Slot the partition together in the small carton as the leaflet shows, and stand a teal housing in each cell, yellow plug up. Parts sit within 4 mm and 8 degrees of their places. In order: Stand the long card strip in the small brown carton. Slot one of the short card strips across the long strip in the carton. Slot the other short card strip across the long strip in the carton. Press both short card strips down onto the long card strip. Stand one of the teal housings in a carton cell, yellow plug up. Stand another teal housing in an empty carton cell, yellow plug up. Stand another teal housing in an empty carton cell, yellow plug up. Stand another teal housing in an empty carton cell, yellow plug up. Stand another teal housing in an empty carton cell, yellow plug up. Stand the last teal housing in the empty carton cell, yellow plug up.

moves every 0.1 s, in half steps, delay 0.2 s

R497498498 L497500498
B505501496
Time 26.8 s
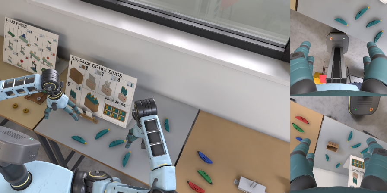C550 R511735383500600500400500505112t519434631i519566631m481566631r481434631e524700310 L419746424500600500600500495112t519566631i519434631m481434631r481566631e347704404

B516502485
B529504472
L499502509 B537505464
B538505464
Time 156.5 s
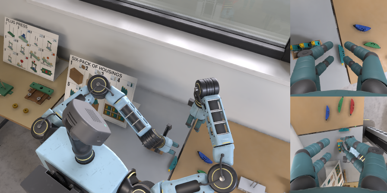C550 R565731405500600500445500417035t518474630i519525631m481525631r481475631e573707335 L545787408549580535575482437022t519519631i519481631m481481631r481519631e462713436

L509538489e514552497
L501522496
hold
hold
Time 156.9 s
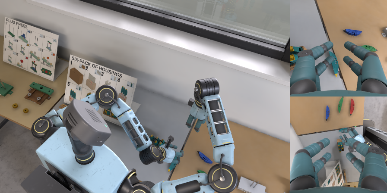C550 R565731405500600500444500417035t518474630i519525631m481525631r481475631e573707335 L551794404562567542568481429022t519519631i519481631m481481631r481519631e469722430

hold
hold
R491528499500480500500t500496500i500504500m500504500r500495500e503502492 L472484498496500507500t500504500i500496500m500496500r500504500
R484562499500458500500e507512483 L445470497489500517500
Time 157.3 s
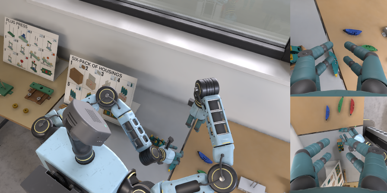C550 R565731405500600500445500417035t518474630i519525631m481525631r481475631e573707335 L551795404562566542568481429022t519519631i519481631m481481631r481519631e469724430

R474602495500430500500m500504500r500496500e514530478 L410450498481500528500m500496500
R468630494500412500500e519548479 L385436503475498538500
R465646491500402500500e519556482 L373428519470498545500
R465654491500398500500e518560483 L369428538466500552500
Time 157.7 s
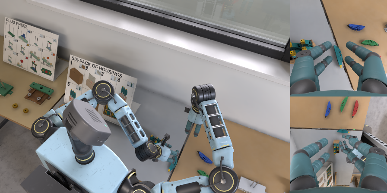C550 R562742405500600500467500406042t518471630i519529631m481529631r481471631e574709333 L542790404555575537570483430029t519523631i519478631m481478631r481522631e466720434

R465656491500396500500 L377434563462500554500
R464658493500396500500 L387442584461500556500
R464660493502396501500 L406452603462500554500
R465660491502396501500 L423464612466500552500
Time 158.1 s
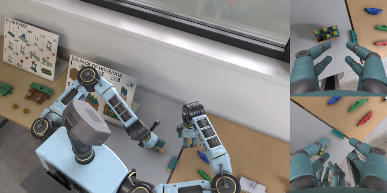C550 R557768404500600500524500403043t518471630i519529631m481529631r481471631e577718331 L521780410532592522574490433030t519523631i519477631m481477631r481523631e450713447

R468658491502400501500 L446476601472500542500
R469650492503410499500 L462484580479500532500
R477626495503434499500 L478492548487500520500
R484596495503458499500
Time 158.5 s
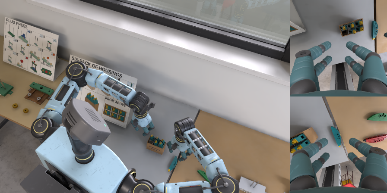C550 R552794403500600499573500432043t518471630i519529631m481529631r481471631e578728331 L509774427506600504575498434030t519523631i519477631m481477631r481523631e436715456

R491558496500480500500 L494498508
R495528497500492500500
hold
hold
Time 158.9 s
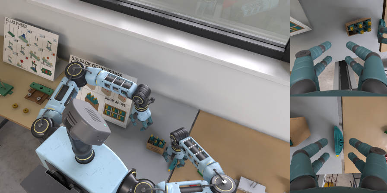C550 R550810402500600500588500452043t518471630i519529631m481529631r481471631e578734334 L507774431500600500575500434030t519523631i519477631m481477631r481523631e435717457

hold
hold
hold
R500498500
R500496500
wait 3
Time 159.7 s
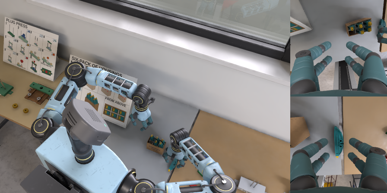C550 R550810402500600500588500452043t518471630i519529631m481529631r481471631e578734334 L507774432500600500575500434030t519523631i519477631m481477631r481523631e435717457

R497520501t500504500i500496500m500495500r500504500
R497538501e500508512
R497544501i500496500m500495500r500504500e498510518
R497536501t500504500i500496500m500495500r500504500
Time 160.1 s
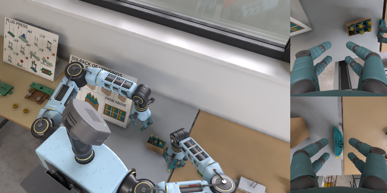C550 R550811402500600500588500452040t518472630i519528631m481528631r481472631e578735334 L507774431500600500575500434030t519523631i519477631m481477631r481523631e435717457

R498522499i500496500m500495500r500504500
Rt500504500i500496500m500495500r500504500 L497498498
Rt500504500i500496500m500495500r500504500
Ri500496500m500495500r500504500
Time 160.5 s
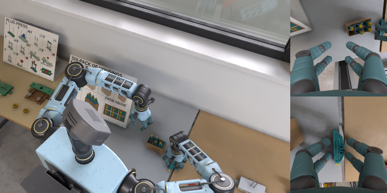C550 R550817402500600500588500452031t518477630i519523631m481522631r481476631e578736336 L507774432500600500575500434030t519523631i519477631m481477631r481523631e435717457

Rt500504500i500496500m500495500r500504500
Ri500496500m500495500r500504500
Rt500503500i500496500m500495500r500504500
Rt500503500i500496500m500501500r500499500
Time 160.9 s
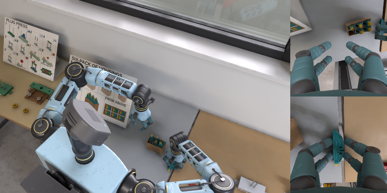C550 R550818402500600500588500452022t518481630i519519631m481517631r481481631e578736336 L507773431500600500575500434030t519523631i519477631m481477631r481523631e435717457

Rt500501501i500496501m500501500r500499500 L496496499499504497500t500498499i500503499m500504499r500497499
Rt500501500i500497499m500494498r500505499 L492490502500508493500t500495499i500508498m500509498r500492498
Rt500505498i500492497m500489496r500510497 L487482506499516487500t500499500i500502500m500503500r500498500
Rt500507497i500490495m500487495r500512496 L483474508498526482500t500496500i500506499m500506499r500494499
Rm500489496 L478468512497534476500t500500501i500500501m500501500r500501500
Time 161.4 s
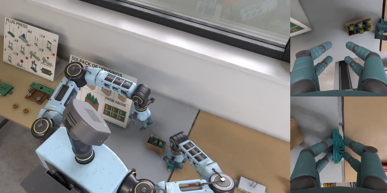C550 R550817402500600500588500452018t518482631i519516632m481516631r481481631e578736336 L507773431501600500574499433026t519521630i519479630m481480631r481520630e434717457

R497496501m500489496r500511496 L475464512497538472500t500496499i500506499m500505498r500495499
R497490501 L474460514499542468500t500501500i500497501m500497501r500503501
R497478501i500490497r500511496 L472460513502542468500m500496501
R496452499m500488496r500512496 L472460513503544466500t500502501
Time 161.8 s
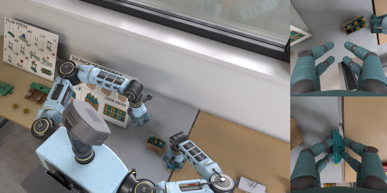C550 R550818402500600500588500452016t518484630i519515630m481514631r481482631e578736336 L504768433513599497561490422020t519519631i519483630m481484630r481517630e425717460

R496418499500502500500t500506498i500490496 L472460513505542467500
R486384510500514507500i500489496 L474458514506542466500
R469364525502530518500m500487495 L474460514509540465500
R450356544502552530500 L474460514510540466500
